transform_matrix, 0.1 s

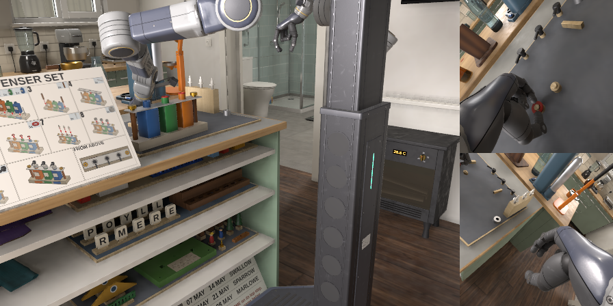R 388 -375 1146, 0 0 -100, 97 26 0, 34, tips 15 22 124, 24 72 126, 6 71 125, -10 40 66, -21 39 59. L 604 160 897, 0 1 -100, -94 34 1, 8, tips 18 -29 107, 18 -62 108, 6 -43 71, -10 -40 63, -21 -39 57. Base. Camera -580 916 1247, 67 -67 -32, -71 -70 -3
right matrix: -0.260 0.966 -0.001 0.388 0.966 0.260 0.002 -0.375 0.002 0.000 -1.000 1.146; gripper: 0.034; thumb: 0.015 0.022 0.124; index: 0.024 0.072 0.126; middle: 0.006 0.071 0.125; ring: -0.010 0.040 0.066; little: -0.021 0.039 0.059
left matrix: -0.340 -0.940 -0.004 0.604 -0.940 0.340 0.005 0.160 -0.004 0.005 -1.000 0.897; gripper: 0.008; thumb: 0.018 -0.029 0.107; index: 0.018 -0.062 0.108; middle: 0.006 -0.043 0.071; ring: -0.010 -0.040 0.063; little: -0.021 -0.039 0.057
base: 0.000 0.000 0.000

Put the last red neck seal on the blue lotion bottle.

right matrix: -0.260 0.966 0.000 0.387 0.966 0.260 0.003 -0.375 0.003 0.000 -1.000 1.146; little: -0.021 0.039 0.058
left matrix: -0.341 -0.940 -0.003 0.604 -0.940 0.341 0.005 0.160 -0.003 0.004 -1.000 0.909; gripper: 0.000; thumb: 0.018 -0.032 0.105; index: 0.019 -0.058 0.106; middle: 0.006 -0.043 0.069; ring: -0.010 -0.040 0.061; little: -0.021 -0.040 0.055
base: 0.000 0.000 -0.001
